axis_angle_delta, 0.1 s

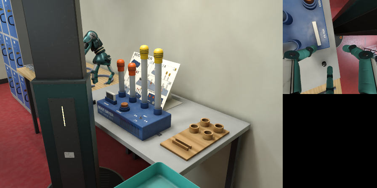R 145 -120 194, -29 11 -95, -2 99 12, 81, tips 0 -49 152, 42 24 153, -42 25 152. Base. Camera -1174 -359 676, 92 1 -39, 0 -100 -1

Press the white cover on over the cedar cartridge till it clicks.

position: 3.2 0.8 0.7; rotation: 0.00 0.00 1.00 11.0; gripper: 8.1; thumb: 0.0 0.0 -0.1; index: 0.0 0.0 0.0; middle: 0.0 0.1 0.1
base: 0.0 0.0 0.0
